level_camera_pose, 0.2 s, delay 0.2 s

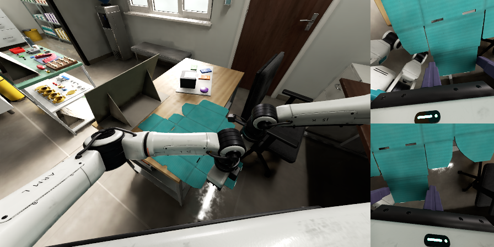R 232 521 248, 1 100 0, 77 -1 64, 0. L 134 521 132, 9 99 -10, 63 2 77, 0. Base. Head -7 50. Camera 1331, 0 76 65, 100 0 0
R558630312501600500577499564000 L533630283509599490563502577000 B500500500 E500500

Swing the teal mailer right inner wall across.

R559630318500600500581500558000 L539630287515598490554500584000
